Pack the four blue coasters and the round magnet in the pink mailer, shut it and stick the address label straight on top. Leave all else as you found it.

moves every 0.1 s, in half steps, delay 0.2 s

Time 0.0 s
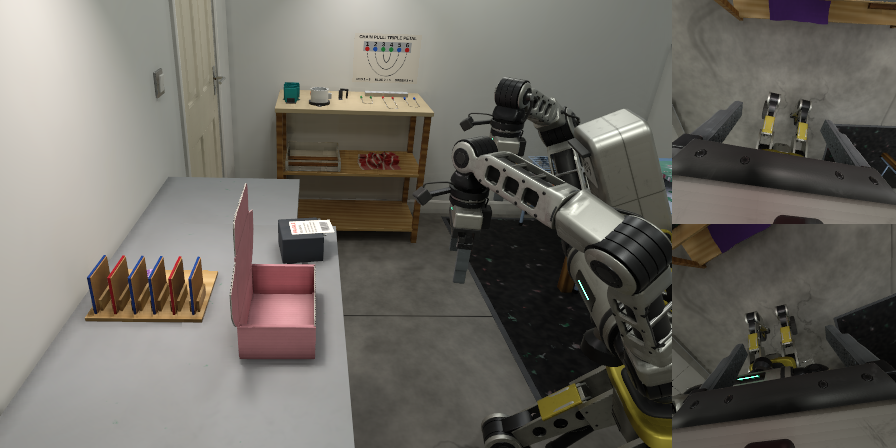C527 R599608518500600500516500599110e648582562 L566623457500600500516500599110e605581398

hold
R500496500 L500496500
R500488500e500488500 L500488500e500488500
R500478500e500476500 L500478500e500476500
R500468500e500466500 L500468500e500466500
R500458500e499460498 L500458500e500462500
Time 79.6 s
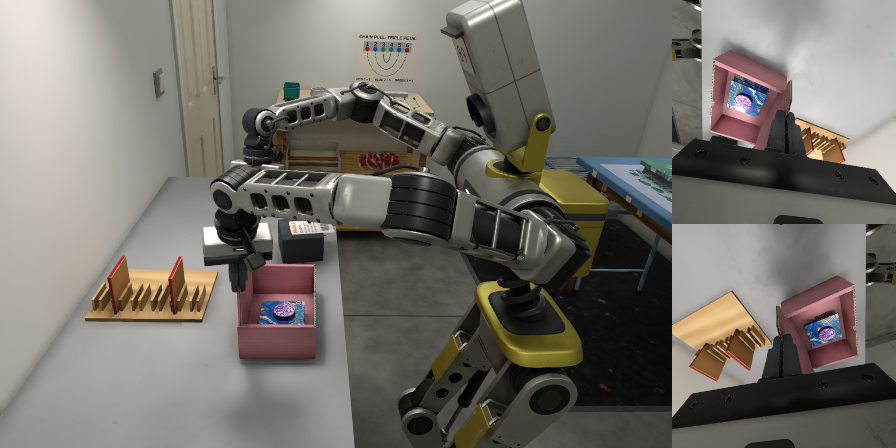C527 R463628509494597476597501476002e524570564 L465628441492597523404499471002e531565393

R512500493500548500500 L512500509499452498500
R511500491499548498500 L512500509499454498500e507490499
R508500491499546498500 L510500510499454498500e505490503
R508500491500546500500 L509500511499454498500e502488509
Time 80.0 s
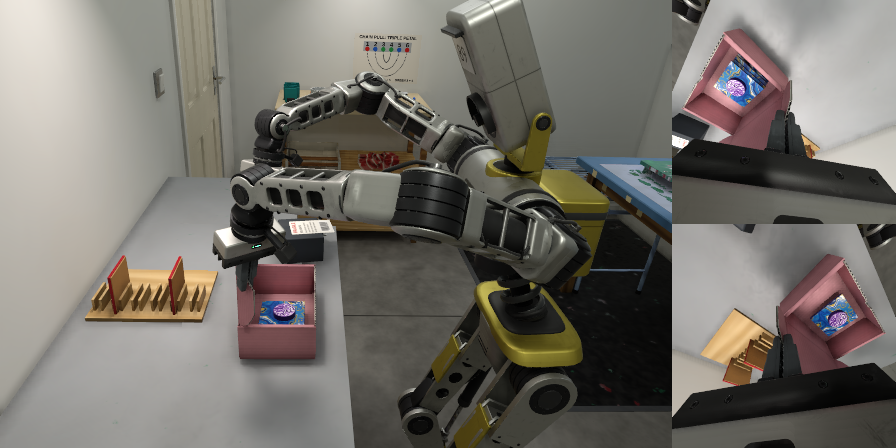C527 R466628508485597480583501444002e527565566 L467628442484597519421499439002e534562391

R508500491500548500500 L507500512499454498500e500492510
R507500489500548500500 L507500512500454500500e498490514
R506500488499548498500 L505500513499454498500
R506500488499546498500e497492480 L505500513499454498500
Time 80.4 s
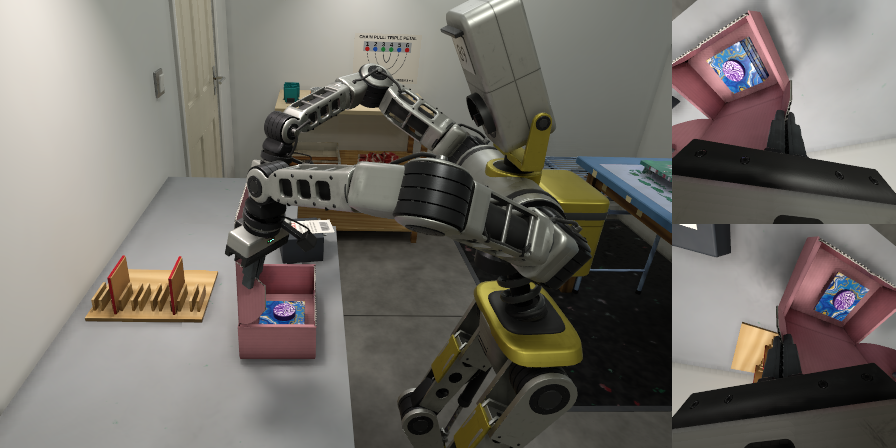C527 R468628506479597486558500418002e529560563 L469628444479597513447500415002e535560391

R506500488500546500500e495498481 L505500513500454500500e495494519
R507502487498546504500 L508502514501454504500e497494515
R511504489499542511500e503486488 L513504513500458510500e501490512
R521510494497530522500e509492508 L522510508500470523500e509490493
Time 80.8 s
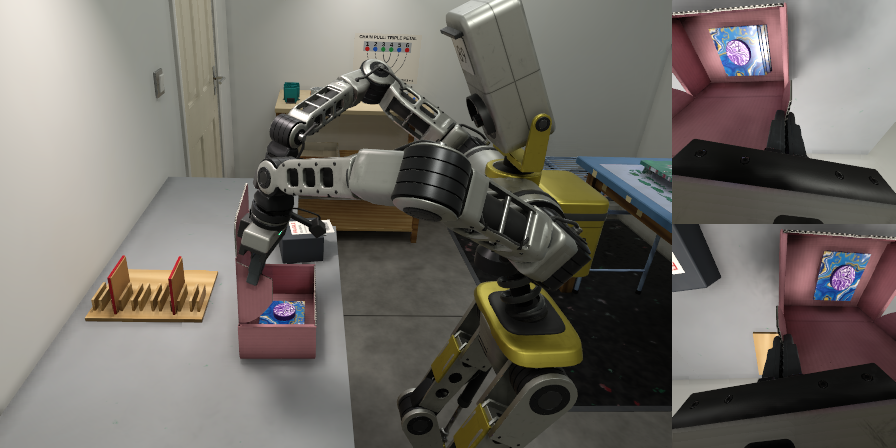C527 R469628503476597494526500403002e529558559 L470628447475597505480500402002e534557396

R529516498497518535500e513498526 L529516505502482534500e516496475
R536522500499510541500e509508531 L535522503499492541500e512504470
R537526502499504544500e503512523 L536526500499496544500e506510478
R534530501499500544500e490526516 L533530500499498544500e492524483
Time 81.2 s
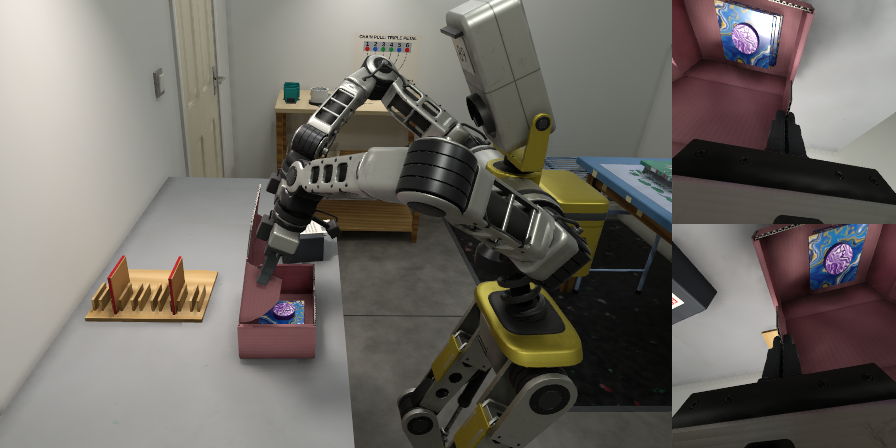C527 R473630501458591499503500400002e531555560 L475630449458591499503500400002e536555394

R531530501499500541500e478536504 L532532498499498541500e479536493
R524528501500502536500 L524528499500498536500
R517522499499502528500 L520524500499500528528
R510512500498502514500 L510514500500500516500
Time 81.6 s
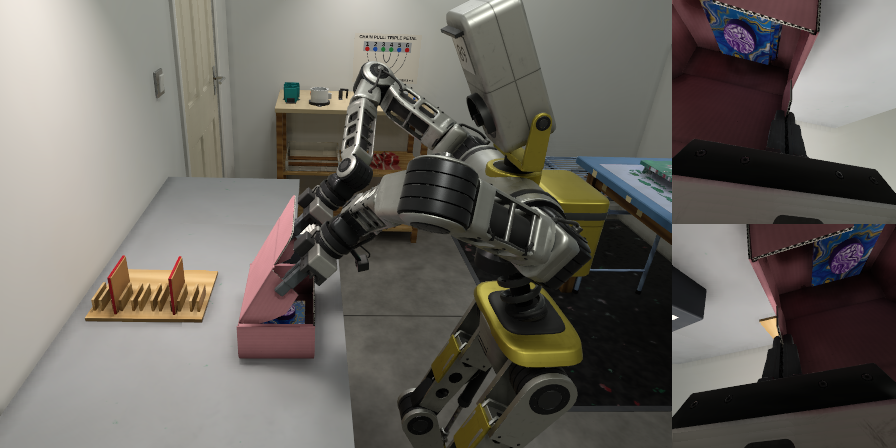C527 R481636501429570498502499400002e529561564 L482636449429571498504500400002e535560390

R504504499500500503500 L503504500
L500500500
R502500499500500500500
hold
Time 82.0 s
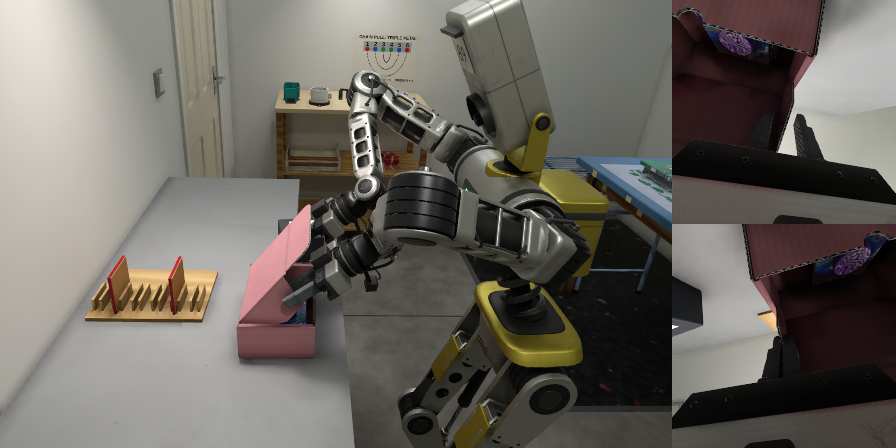C527 R483639501420560498501499400002e526565562 L485639449420560498504501400030e532564392

hold
L520488500501500489500
L538476500504498479500
L539476495521494476500e541478455
L527482486540488474503
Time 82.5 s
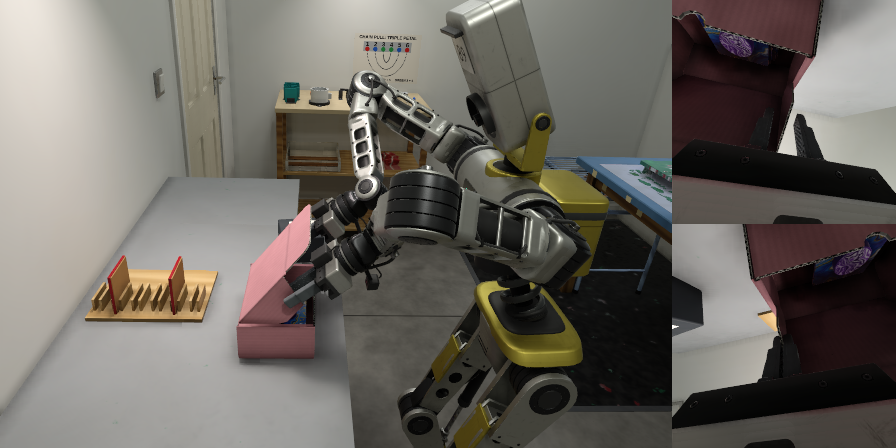C527 R483639501420560498501499400002e526565562 L486638449422563497504501400030e533563391

L515486480554482475500
L507488479562478479500
L503492478564478481500e563552415
L501490479564478481503e567550427
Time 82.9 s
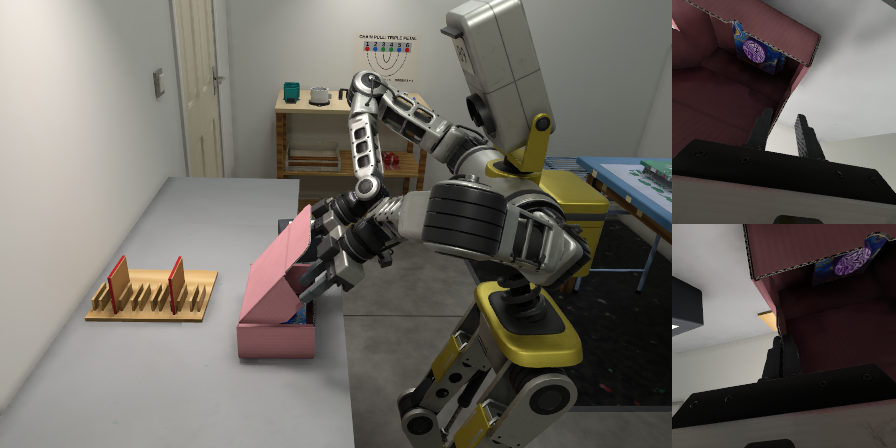C527 R483639501420560498501499400002e526565562 L493633447435575511515526405033e543563377

L501488479564478481500e569554436
L500488477564476481500e568558444
L500486477564476481500e565554457
L500486477564478481504e564548465
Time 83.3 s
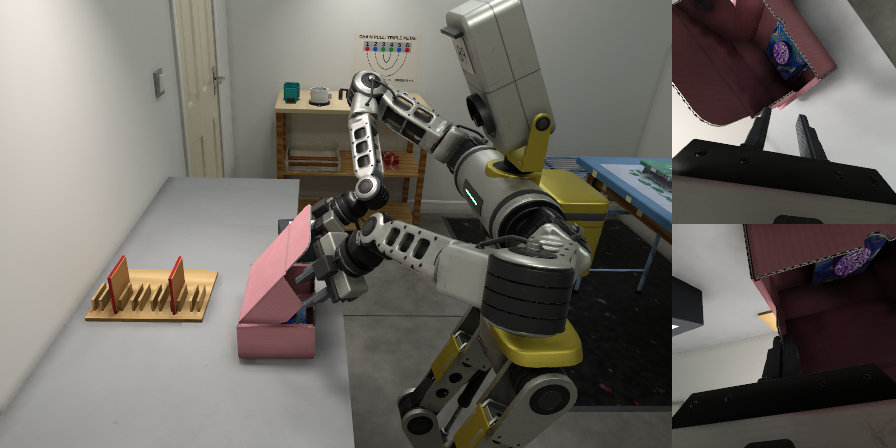C527 R483639501420560498501499400002e526565562 L493631442442572537536564432036e558575360

L498486478564480481500
L500486480561484480500
L498484491549496482500
L498484504537506486500
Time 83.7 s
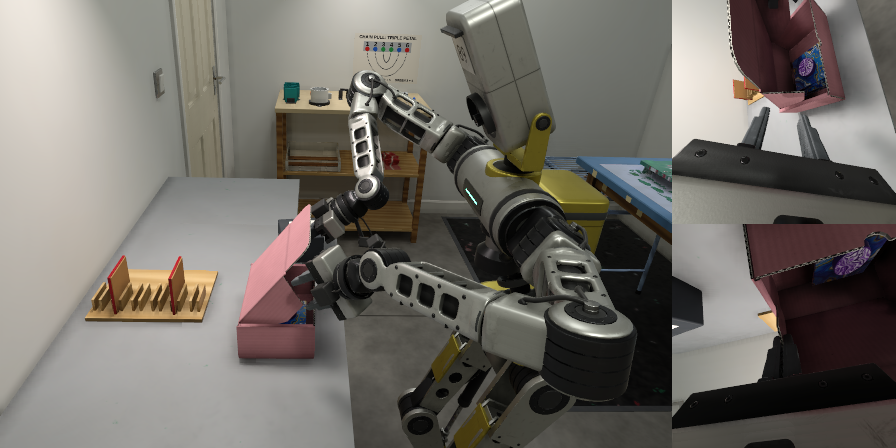C527 R483639501420560498501499400002e526565562 L493628438443557559555580476040e572586352

L499486508531512488500e498530497
L500486510531518488500e492534499
Re500504500 L501484517534526486500e477530506
L500478526537534489500
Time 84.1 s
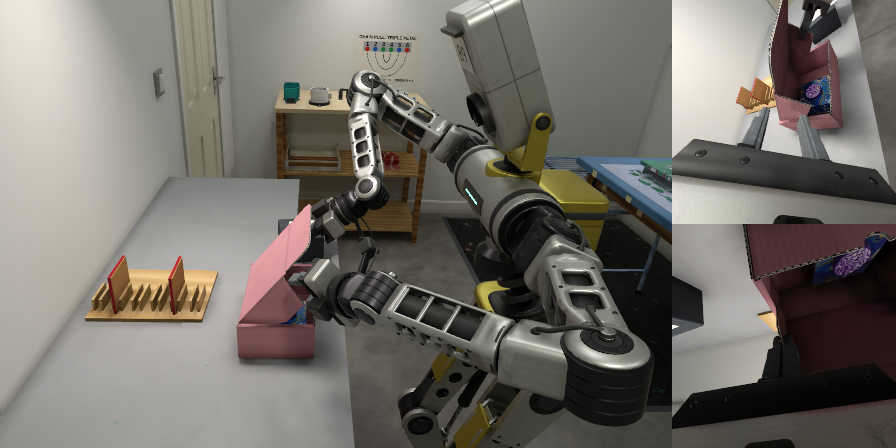C527 R484639501420560498501499400002e525565562 L493624437450542576565576500040e576592350

L501476527540540489500
L501472527544544485500
L500472523541538488500
L500480516531528491500
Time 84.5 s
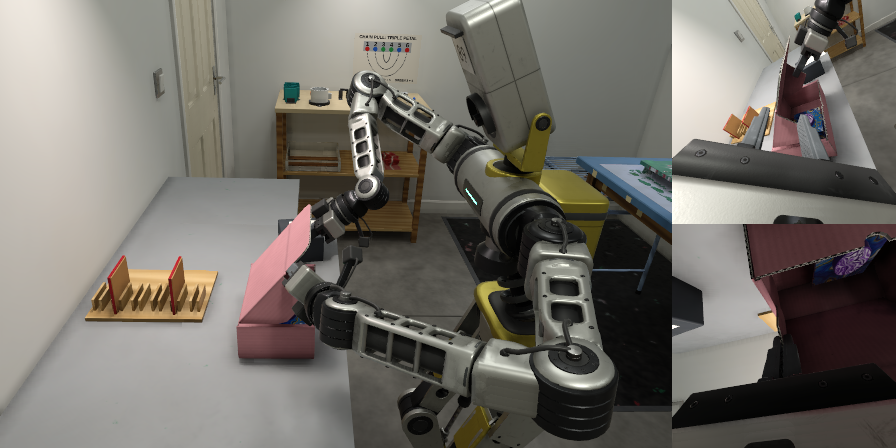C527 R484639501420560498501499400002e526565562 L493620441474522594572569503040e568599352

L502490509516516495500
L501496504506506498500
hold
hold
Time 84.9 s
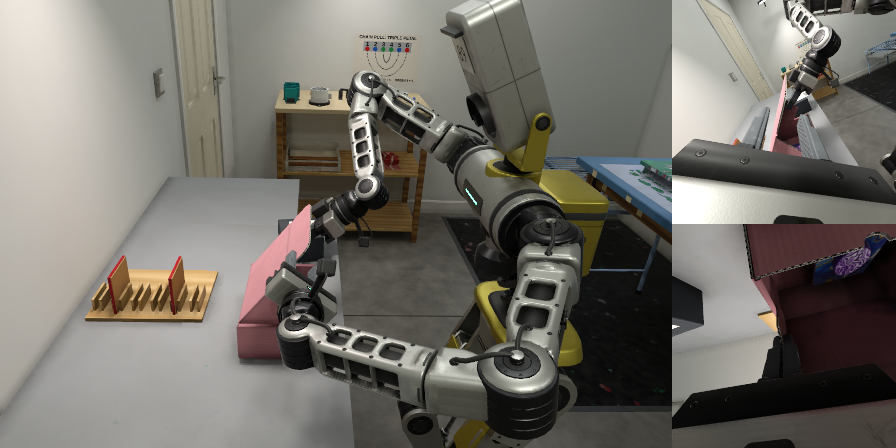C527 R484639501420560498501499400002e526565562 L493616445497501600578563502040e558604357

L497500512499500498500
L494498528500500497500
L496498541
L497500545
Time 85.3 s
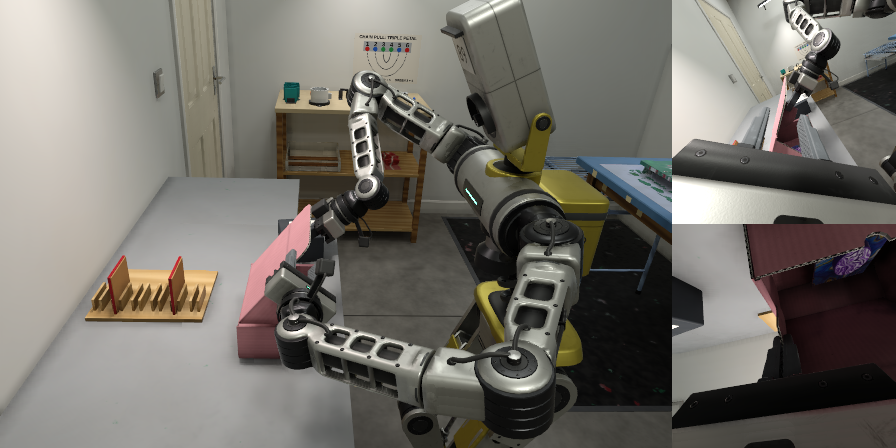C527 R484639501420560498501499400002e526565562 L493616446497500600578562502040e557604358

L499500541
L499500531
L500500516
L499500506
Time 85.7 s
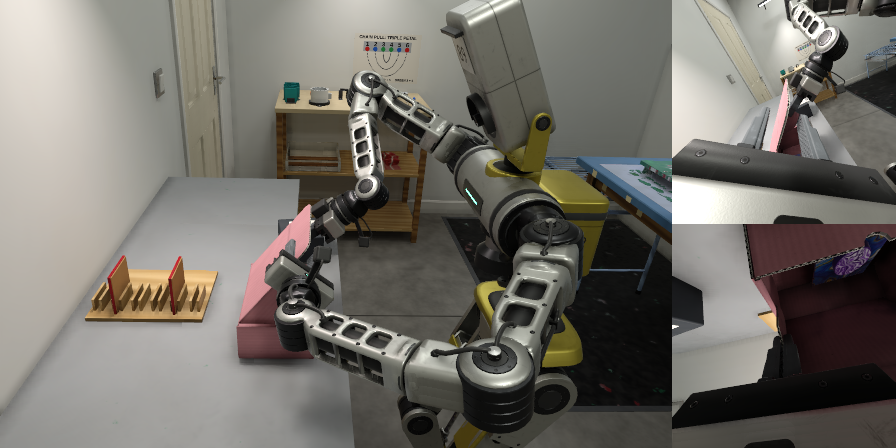C527 R484639501420560498501499400002e526565562 L492616455497500600579562502040e552605360

hold
L500500500500500500460
hold
hold
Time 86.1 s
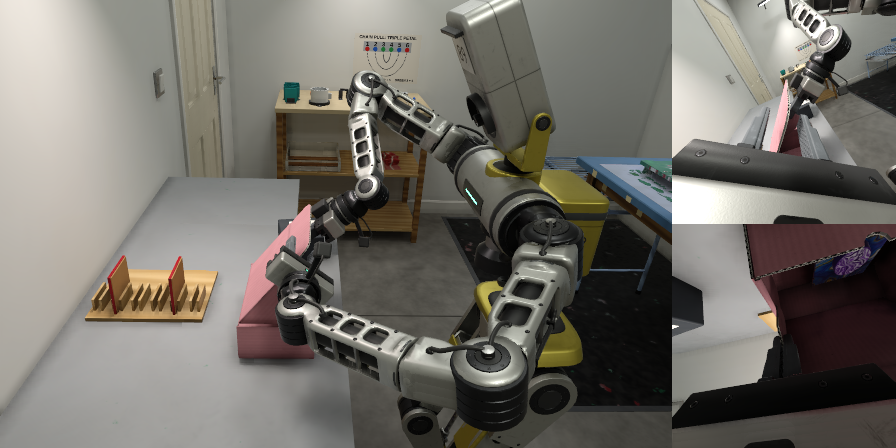C527 R484639501420560498501499400002e526565562 L492616458497500600579562502040e551605361

hold
hold
hold
R499502498500500500528
L499500498500500500500
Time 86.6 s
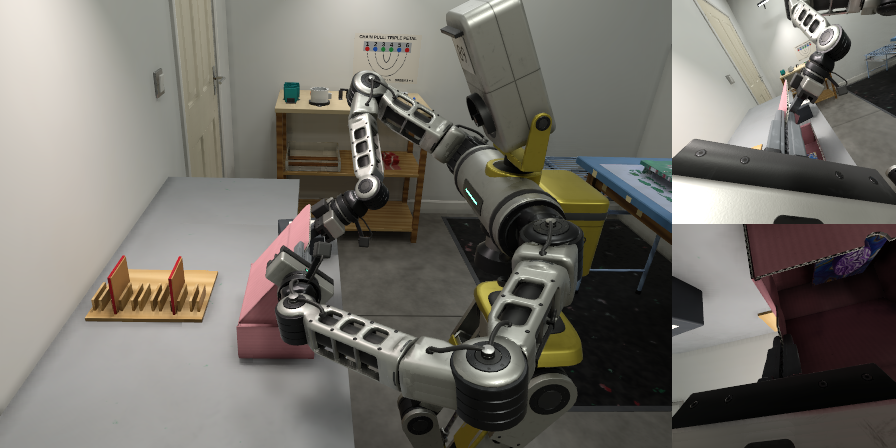C527 R484639501420560498501499400002e526565562 L492616458497500600579562502002e551605361

R500500500
hold
R508494501499500496500
R526482500500500487500
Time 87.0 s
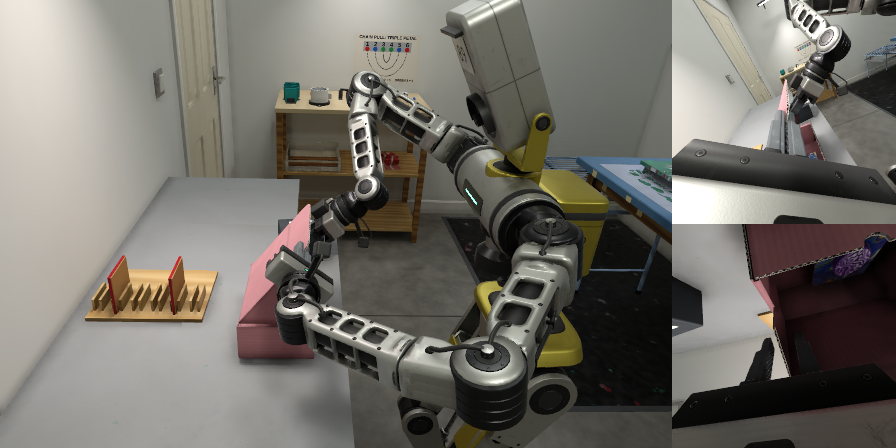C527 R483639501420560498501499400030e525565562 L492615458497500600579562502002e551605361

R530476515502500473500e535462528
R518476539502500458500
R498478560502500445500
R480482572502500440500
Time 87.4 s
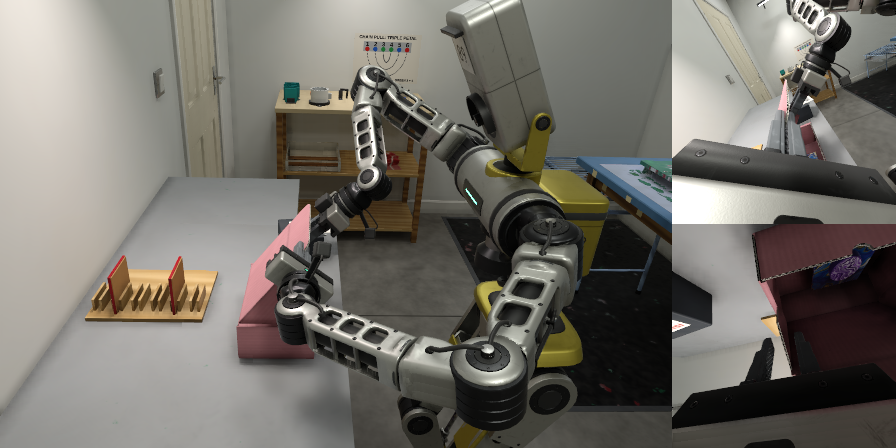C527 R488636503427569499501500400030e529561565 L492615458498500600579562502002e551605361

R469486560500498444500 L504504499501500504500
R462488535500498452500 L517514499500504516500
R458492502502498458500 L520520500500502523500
R448496472502498463500 L523522500500502526500
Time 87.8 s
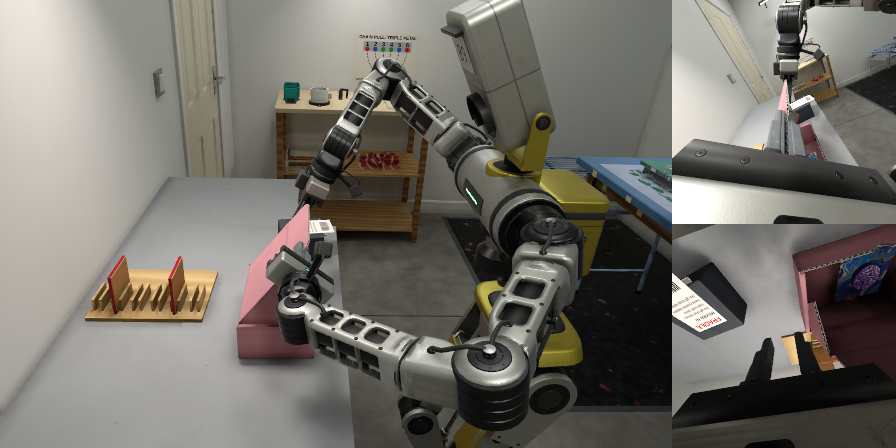C527 R484632516461592499502500400030e538559577 L492616458496500600578563503002e552605361

R445500449500500467500 L523524500499502528500
R448506431499500470500 L522524498499502528500
R464516419501500479500 L522526498499502528500
R488528413 L520526500499502531500
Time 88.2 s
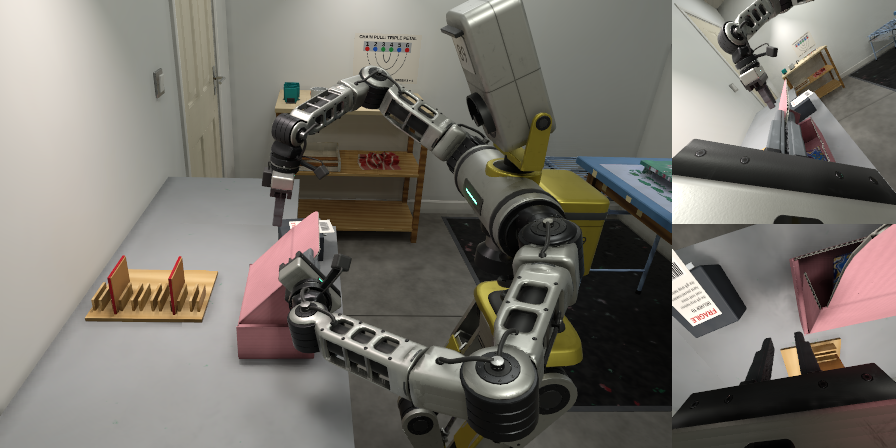C527 R473630512490599500503500400030e527563564 L497620458496500600564577502002e555608359

R500534429502502499500 L517526499499502531500
R502538458 L517526499499502528500
R501538482498500501500 L513522500500502533500
R501536494 L508520501499500541500
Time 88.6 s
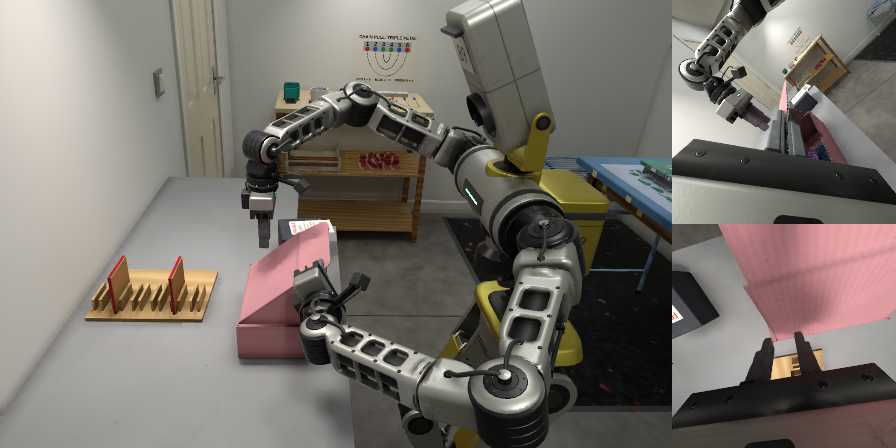C527 R470636494500600501503501400030e519569545 L501625458497500600545589501002e558612359

R500528500 L506520501499500547500e503510500
Re500500497 L503520500500500548500
L500520500498500550500
L500520500498500550500
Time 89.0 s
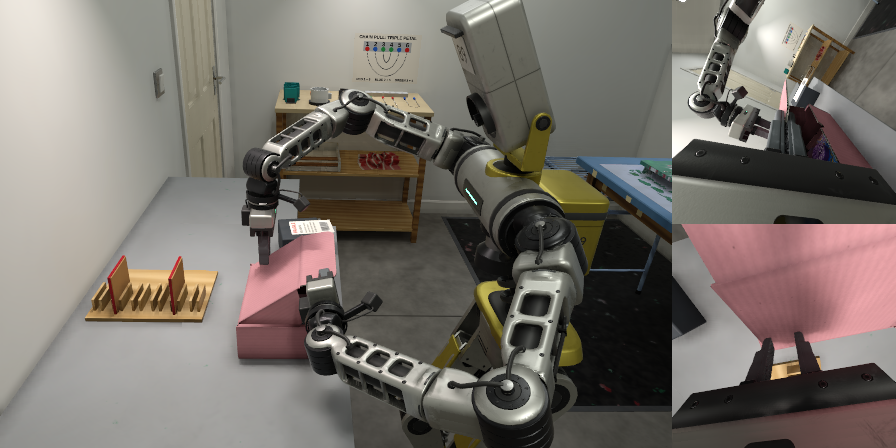C527 R470643492500600500503500400030e517573544 L503630458497500600518598501002e559615358

L497522500498500550500
L494522499498500550500
L493520501498500550500
L490520500498500550500
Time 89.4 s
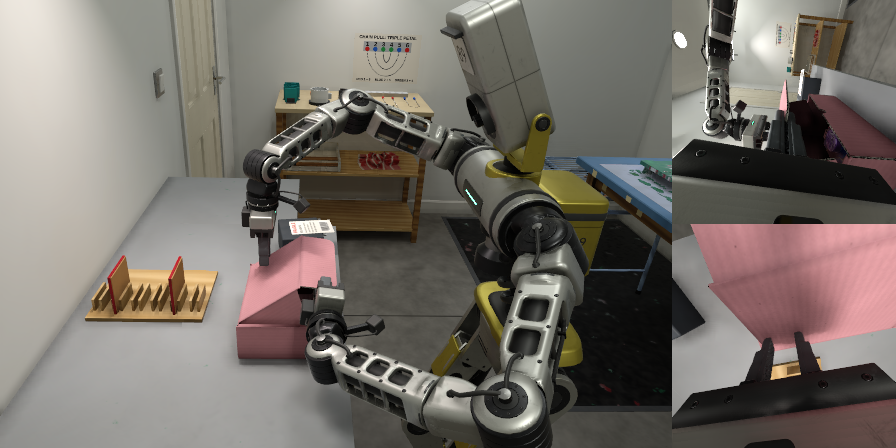C527 R470644492500600500503500400030e517572544 L503635458497500600482598500002e560619359

L490518500498500550500
L487518500498500550500
L487516500498500550500
L486516501498500550500
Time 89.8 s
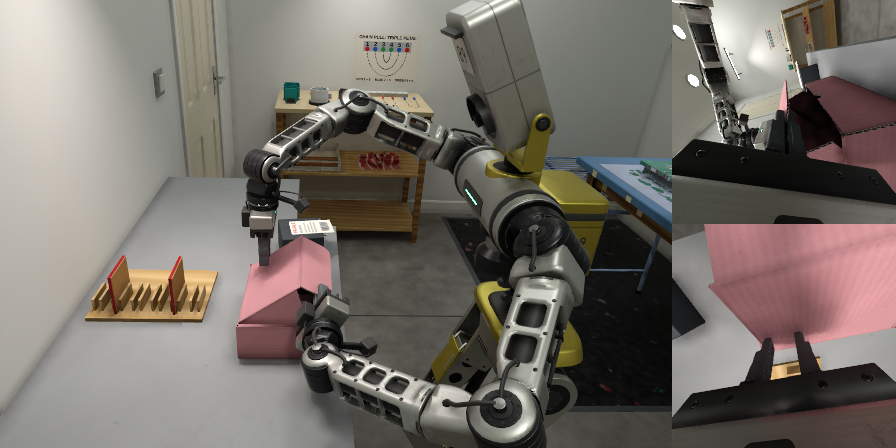C527 R470644492500600500503500400030e518572544 L501639458497500600447585499002e560623361

L486514501499500544500
L488510501498500537500
L496504501500500516500
L506498501499500488500e499488496
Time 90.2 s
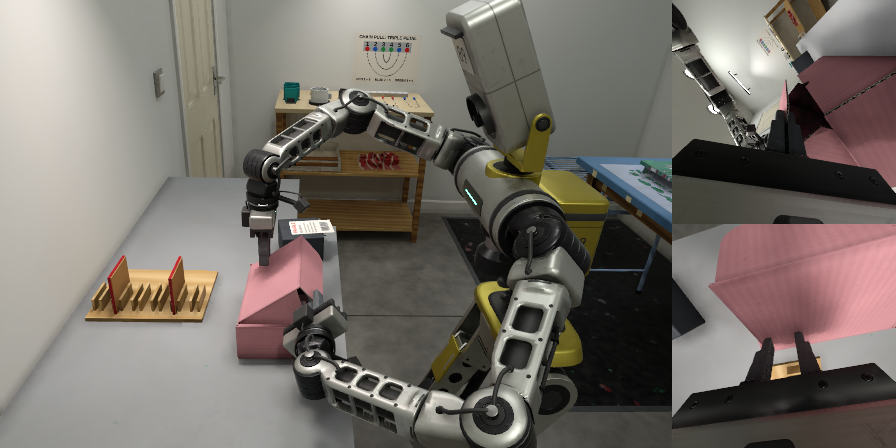C527 R470644492500600500503500400030e517572544 L498642458498500600420560498002e559628364

L511492501500500467500
L514488502501500456500
L516484500500500452500
L513482500500500449500
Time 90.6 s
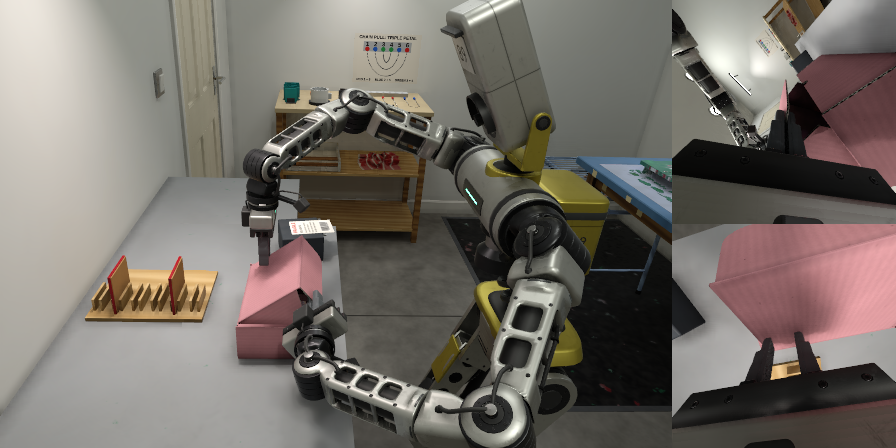C527 R470644492500600500503500400030e517572544 L499642458498500600423564498002e559627364

L511482501500500454500
L508486501500500462500
L506490501500500474534
hold
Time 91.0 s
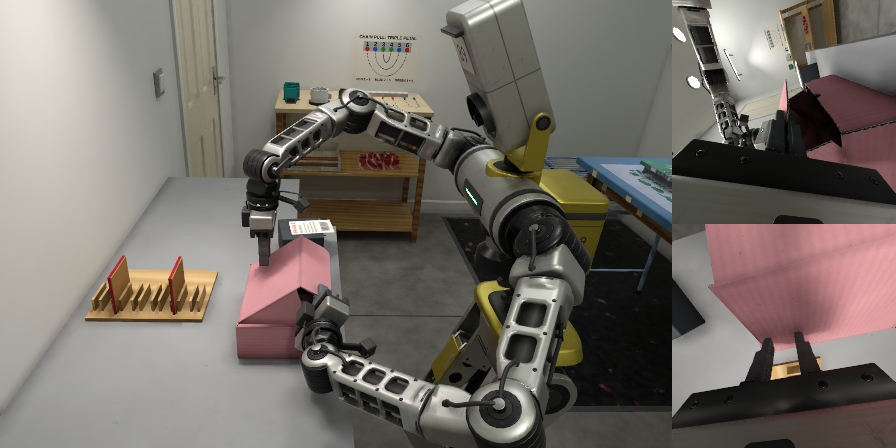C527 R470644492500600500503500400030e517572544 L502638458497500600452588499002e560623361

hold
hold
hold
hold
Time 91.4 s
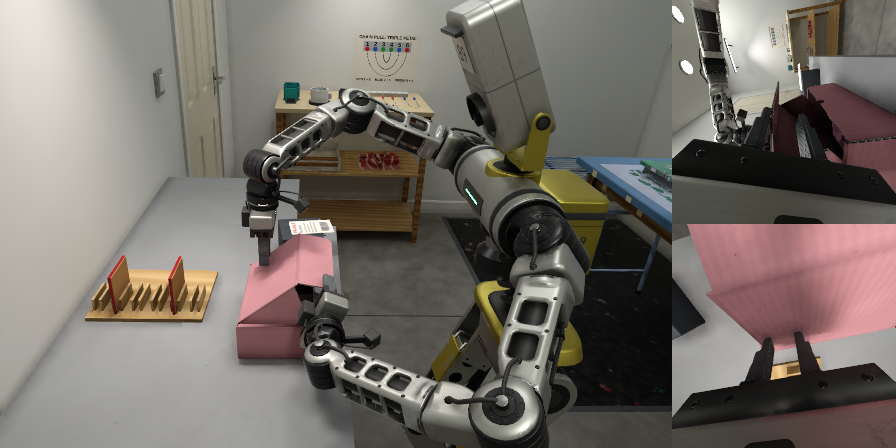C527 R470644492500600500503500400030e517572544 L502637458497500600463593499036e560621360

L501500476
L501500453
L498498443494502505500
L498492446484506512507
L496482465470510523500
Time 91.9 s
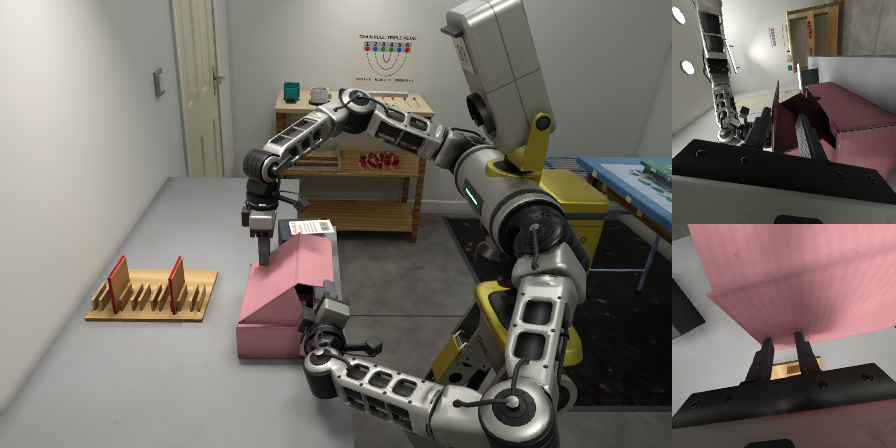C527 R470644492500600500503500400030e517572544 L503637451497501600462593498036e563620359

L493478488456514535510
L489474499448516541500
L488474497448518541505e471446502
L488474497450518540500e469448506
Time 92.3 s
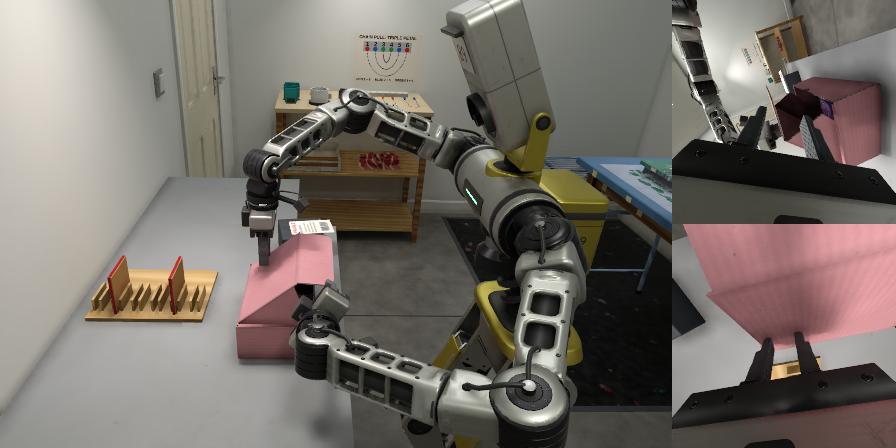C527 R470644492500600500503500400030e517572544 L501633445503527596443579479048e563612356

L487472503451518541505e466460514
L484474522452526540500e445462528
L482478545454534536506
L479482564458540533500
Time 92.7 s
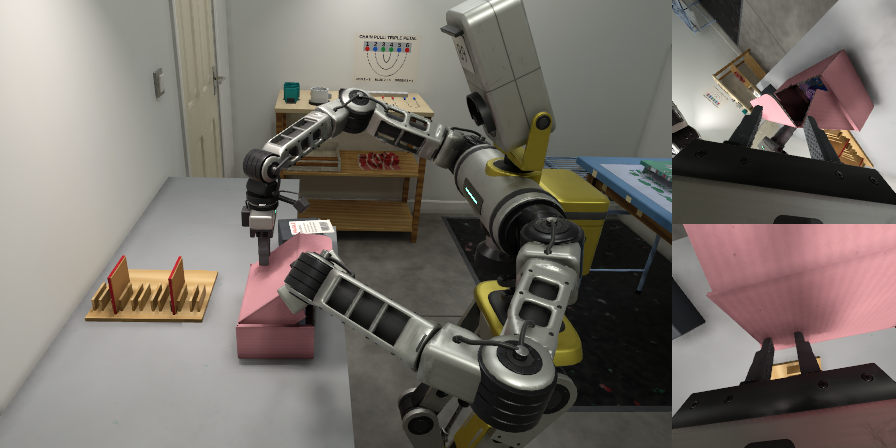C527 R470643492500600500503500400030e517572544 L499627446501562579419546465058e556602358

L481482579462544530504
L481488583464544526500
L483492579467540523500
L489504564480524513500
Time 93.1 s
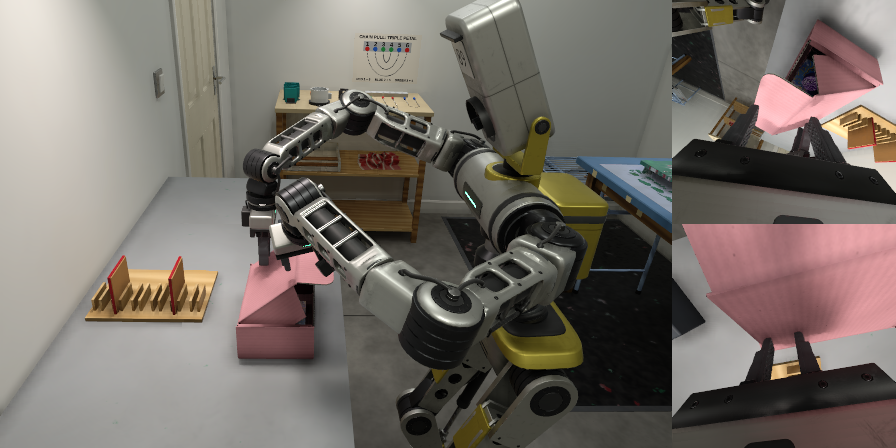C527 R470643492500600500503500400030e518573544 L494623460505584554403516484068e537593372

L495514545494508505500
L499512521
hold
hold
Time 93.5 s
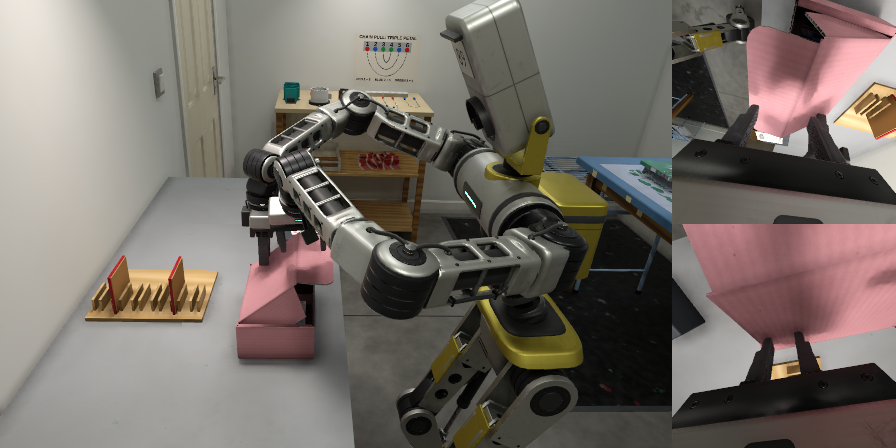C527 R470643492500600500503500400030e518573544 L492625473505591542400506498068e526588388

L500500500
L500504500
L503516500499500496500
L506530501500500490500
L505534503
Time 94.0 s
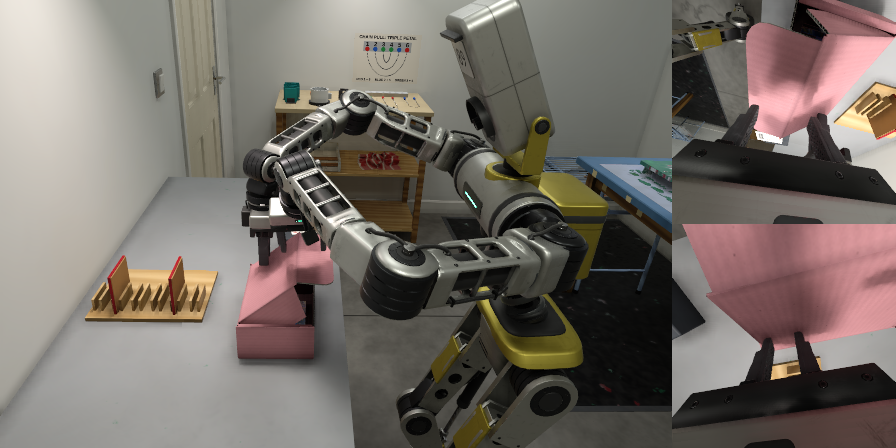C527 R470643492500600500503500400030e518573544 L492625473505590543400506497068e526588389

R497502500500500500523 L504530502
R483498501 L503522500499500511500
R465496494497500500540 L499516498500500523500
R454506470490500500527 L497516500499500528500
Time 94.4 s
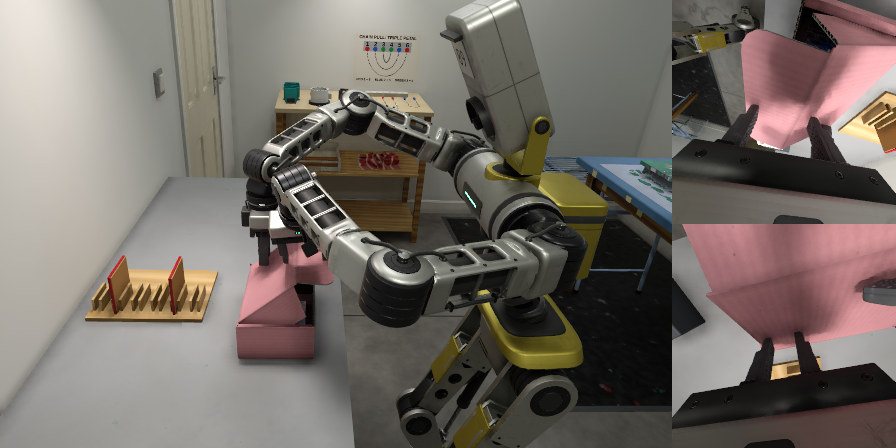C527 R470644492500600500503500400032e518573544 L493631473509590542401511497068e526592389

R451524447482500499533 L494516499499500528497
R452536436477500500500 L493514501500502526497
R459542438477500500500 L492514499500500523500
R480548455486500501500 L489514499499500521500
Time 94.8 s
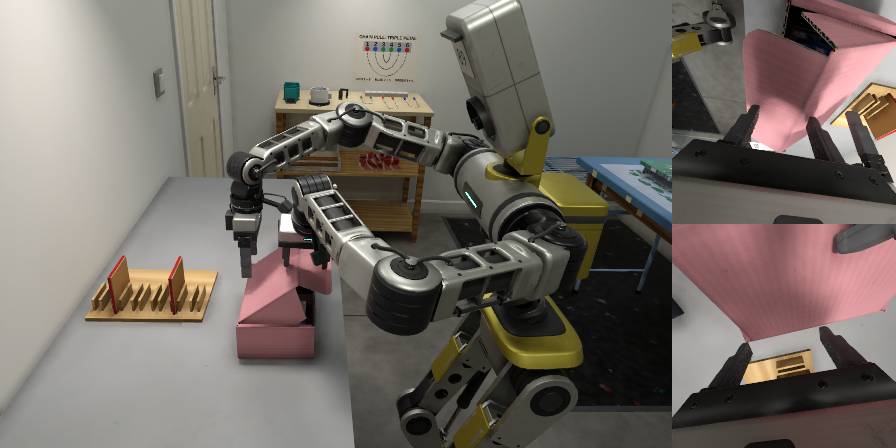C527 R461645486501600492503492400105e515580536 L493635473491590542400491497066e528592385

R500550474494500502500 L489514499499500521496
R507546487 L489516499499500521500
R509538493 L489518499499500521495
R506522495 L486520498500500523500
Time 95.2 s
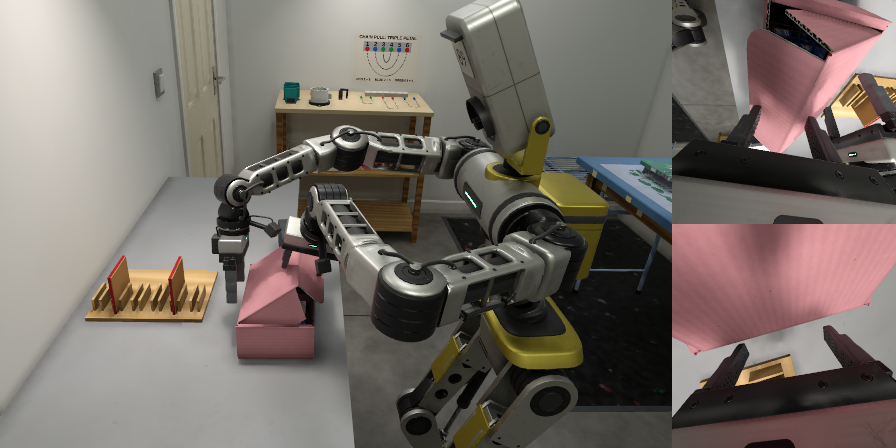C527 R456655476501598481503481402105e513590528 L491637473476588542403474498062e529592383

L489524499499500524497
L492524499497498522500
L494524499498498517503
L499524498499500506500e502506496
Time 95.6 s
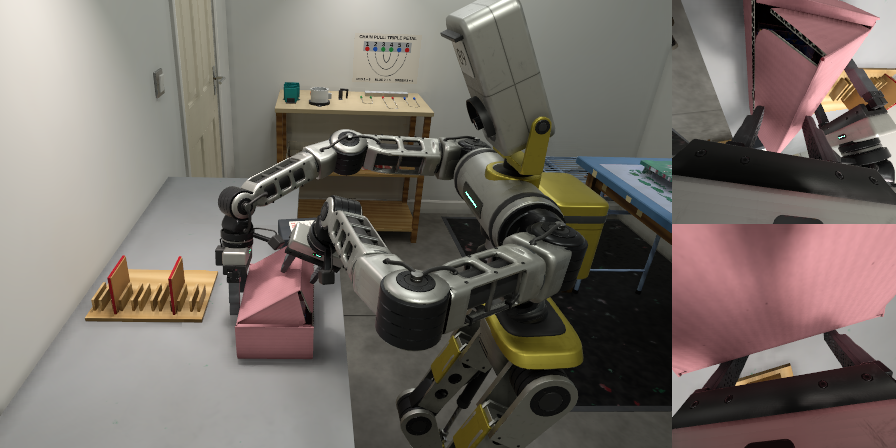C527 R457660475500598481503481402105e513592528 L489641473461582542409458498054e530594381

L502522499501500494510
L504516499500500484500
L513510500500500477506
L516514500499500476500
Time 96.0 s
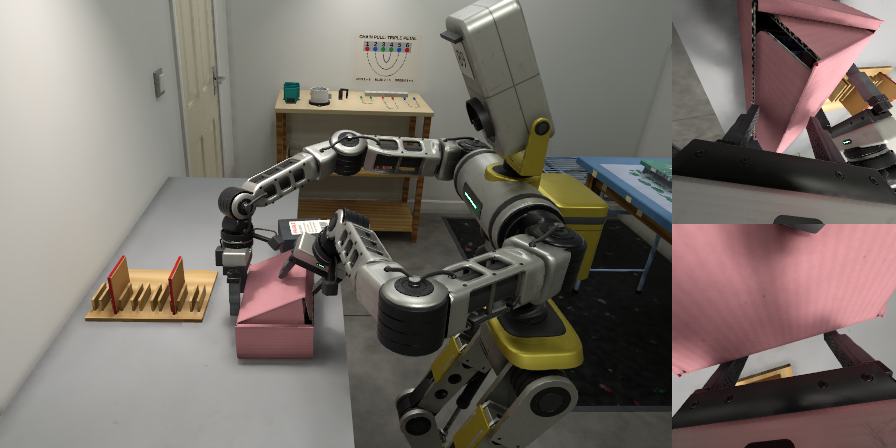C527 R458661475500598482503482402105e513592528 L489646473457581541411454498067e530596381

L514514502500500480500
L511520501
L510524500
L508526501500500500500
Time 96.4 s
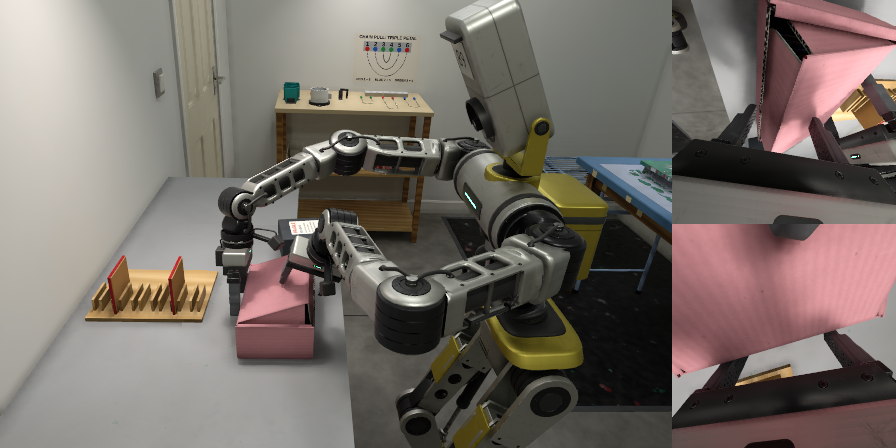C527 R458661475500598481503481402105e513592529 L491648473470586541405468498074e530596382

L508528501500500500497
L506526501501500502500
L506524501
L504516499
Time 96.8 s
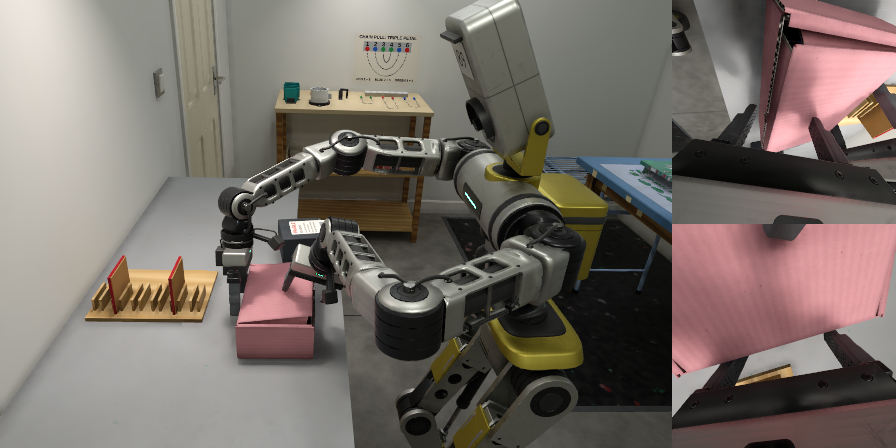C527 R458661475500598481503481402105e513592529 L493653473470586542405468498074e530599381

L503506500499500498500
hold
hold
hold
